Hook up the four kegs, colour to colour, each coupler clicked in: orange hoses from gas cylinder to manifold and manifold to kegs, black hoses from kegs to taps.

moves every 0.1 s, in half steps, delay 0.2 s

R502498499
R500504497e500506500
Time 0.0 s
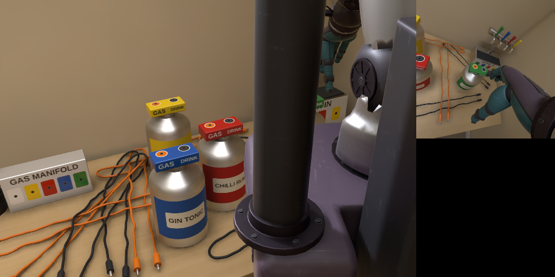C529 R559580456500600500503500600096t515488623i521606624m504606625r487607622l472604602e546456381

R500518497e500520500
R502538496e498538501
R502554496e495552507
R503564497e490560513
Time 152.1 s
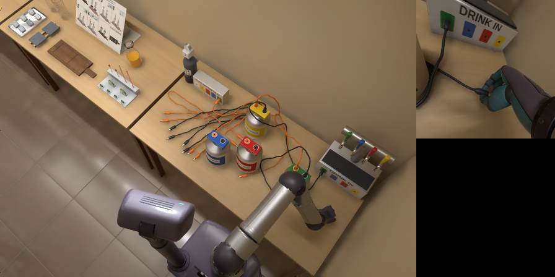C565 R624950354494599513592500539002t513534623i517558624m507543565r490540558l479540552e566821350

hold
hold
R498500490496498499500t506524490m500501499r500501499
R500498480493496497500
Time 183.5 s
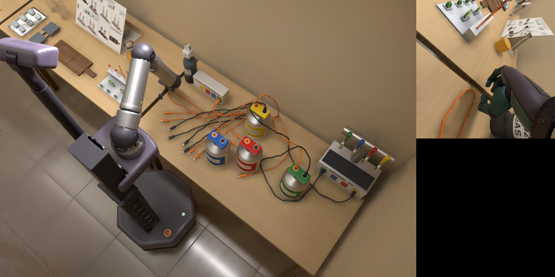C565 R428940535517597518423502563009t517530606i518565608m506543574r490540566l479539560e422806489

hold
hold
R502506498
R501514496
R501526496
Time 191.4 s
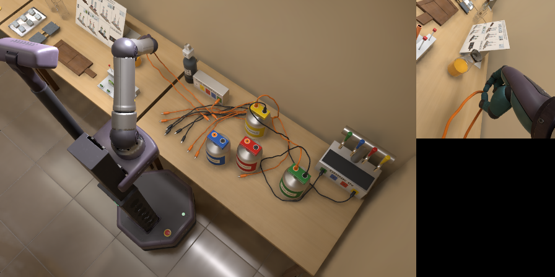C565 R404896573514596524438490578000t518535607i519549608m506545562r490543555l478542551e406786479

R504412522503506504500t502517490i504485488
R504414520502508502500t501515492i503487490
R506414519504508501500t500510495i502491493
R506414519504508501500
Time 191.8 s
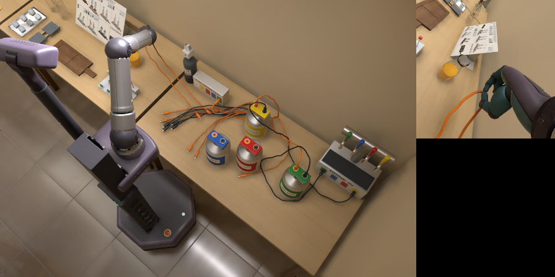C565 R405884577513596525441488580000t518535607i519549608m507545562r490543555l478542551e403782477

R506420517502506502500t501512494i503489492
R505428515502506502500t501514492i503487490
R502444512t501516491i503486489
R502456508t502517490i504485488
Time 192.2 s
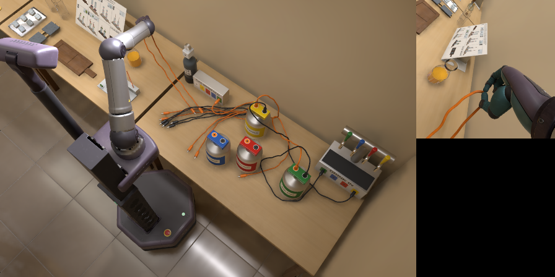C565 R406871580514596526444486582000t518534607i519549608m507545562r490543555l478542551e398779473

R503472504t502519488i504483486
hold
R502492498
hold
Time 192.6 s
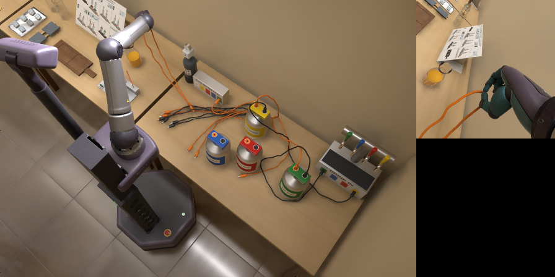C565 R406864582514596526445485582000t518535607i519549608m507545562r490543555l478542551e396777472

hold
hold
hold
hold
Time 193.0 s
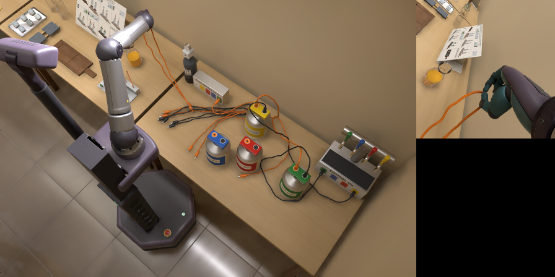C565 R406864582514596526445485582000t518535607i519549608m507545562r490543555l478542551e396777471

hold
R501496496
hold
hold
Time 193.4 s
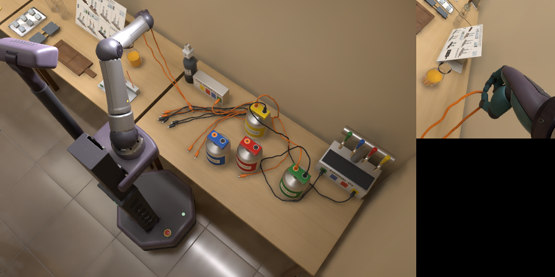C565 R406864582514596526445485582000t518535607i519549608m507545562r490543555l478542551e396777471

hold
R500498498495500497500
R500498498491500494500
R500498498482500490500
R500498498476500484500
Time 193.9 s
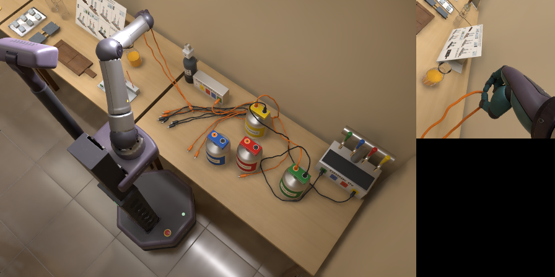C565 R406864582514596526445486582000t518535607i519549608m506545562r490543555l478542551e396777471

R500498498472502481500
R500498498469502480500
R499498496467500478500
R499498496467500478500
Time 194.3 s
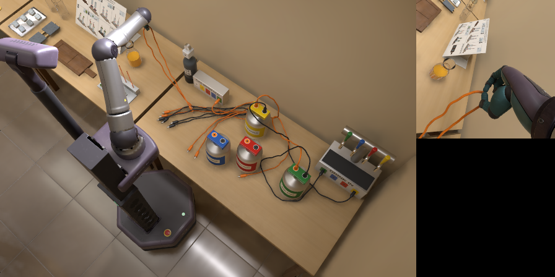C565 R406864582521597515445499583000t518535607i519549608m506545562r490543555l478542551e389781474

R499496496467500478500
R500496498467502480500
R500498498470500482500
R500498498474500485500
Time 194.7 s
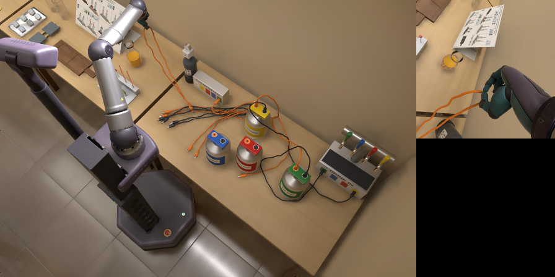C565 R407864581532595497446521581000t518535607i519549608m506545562r490543555l478542551e383788479

hold
hold
R501498496498500498500
Rt502520488
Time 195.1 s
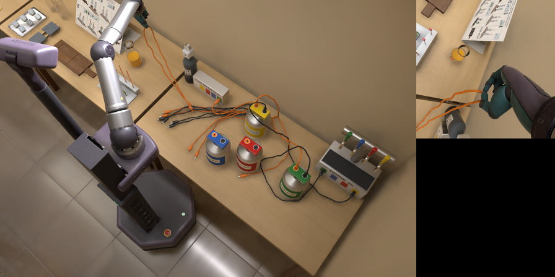C565 R407864581541590483449538577000t518535607i519549608m506545562r490543555l478542551e382796485

hold
hold
R499490496
R500480498
R500464498
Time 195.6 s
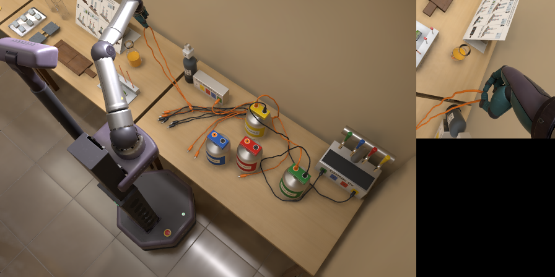C565 R407864581541589482449539577000t518535607i519549609m506545562r490543555l478542551e383797485

R500450500
R500436500
R500424500
R500426498
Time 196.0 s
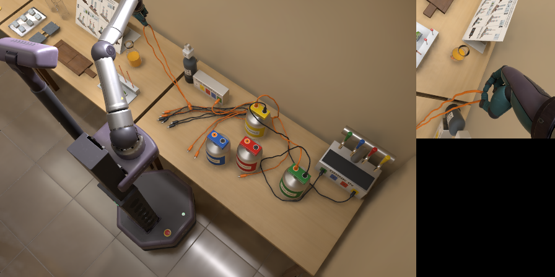C565 R407860581541589482449539577000t518535607i519549609m506545562r490543555l478542551e383796485

R500434498
R500448498
R502462498
R502476498t501516491i503486489
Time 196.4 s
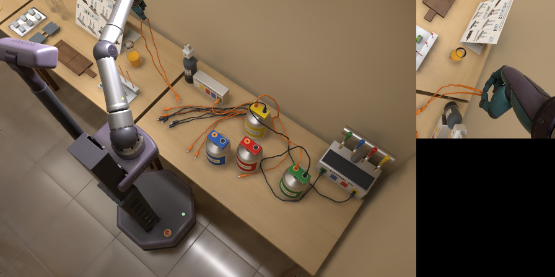C565 R407848581541589482449539577000t518535607i519549609m506545562r490543555l478542551e385795485

Rt501511494i502490492
R499494496t501510494i502491493
hold
hold
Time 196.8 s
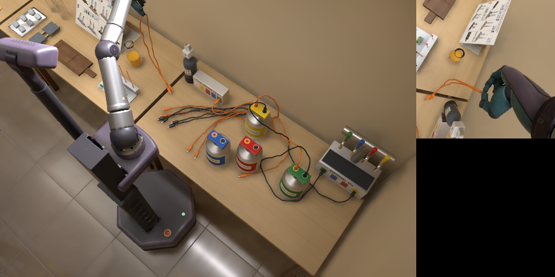C565 R407843582541589482449539577000t518535608i519549609m506545562r490543555l478542551e387796485

hold
R506496489
R512494481
R525488470
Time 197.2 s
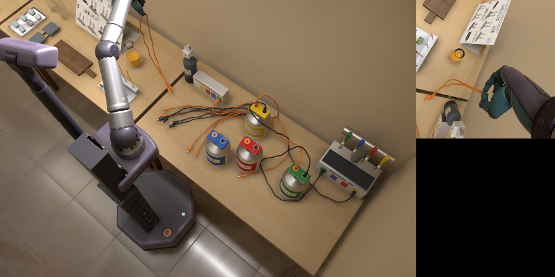C565 R407843582541589482449539577000t518535607i519550609m507545562r490543555l478542551e387796485

R533484461
R542480448
R551480439
R557482431
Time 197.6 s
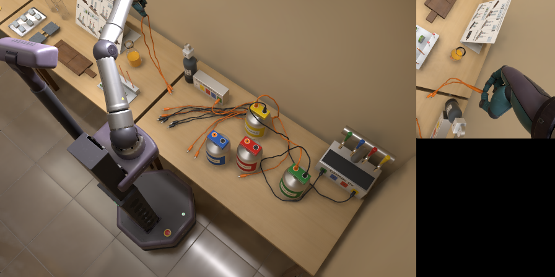C565 R410842578541589482449539577000t518535607i519550609m507545562r490543555l478542551e386792482

R558488425
R560494422
R558498423
R551498430
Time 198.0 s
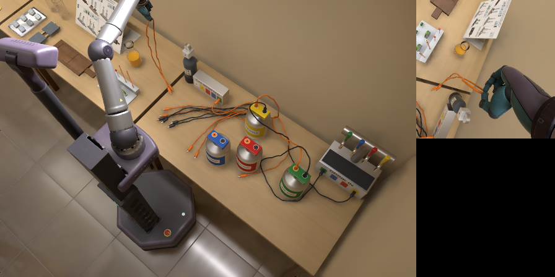C565 R419840567541590482449539577000t518535607i519550609m507545562r490543555l478542551e385780473

R543498440
R534498454
R526498466
R516498478
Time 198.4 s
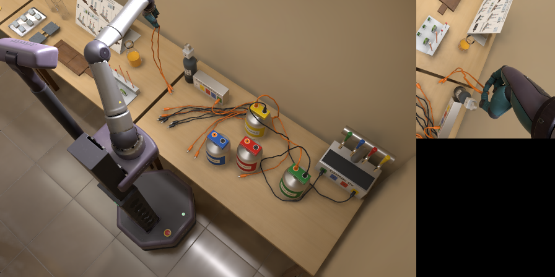C565 R427840557541590482449539577000t518535607i519550609m507545562r490543555l478542551e385775468

hold
hold
hold
hold
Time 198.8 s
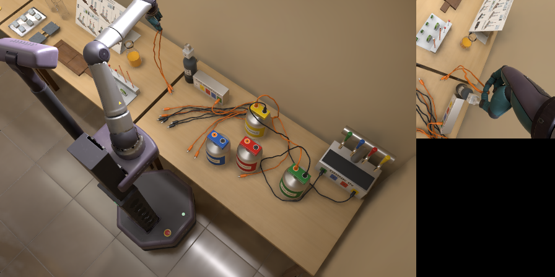C565 R430840553541589482449539577000t518535607i519550609m506545562r490543555l478542551e386773465

R492500500
R483502506
R468506515
R457510521
R443514530
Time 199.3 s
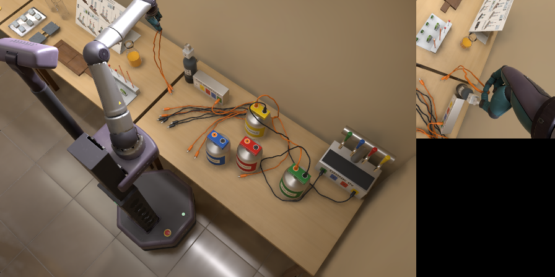C565 R429840554541589482449539577000t518535607i519550609m507545562r490543555l478542551e385774466

R432516536
R424516540
R421520541
R424530538
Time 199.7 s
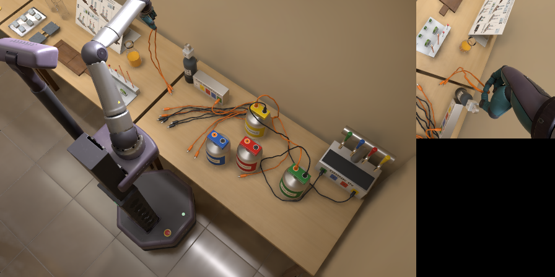C565 R421842559541589482449539577000t518535607i519550609m507545562r490543555l478542551e382777468

R429542533
R435554530
R439558529
R439562529
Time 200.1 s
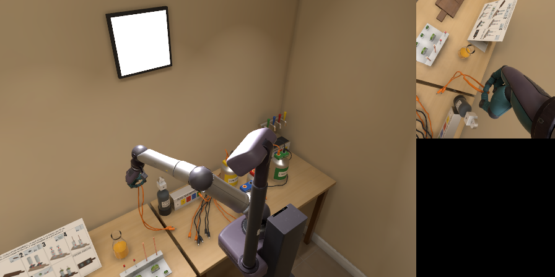C536 R408764513529589534412539472000t518535607i519550609m507545562r490543555l478542551e489699458

R456564451
R464568456
R471574466e473540491
R478580475e475538495
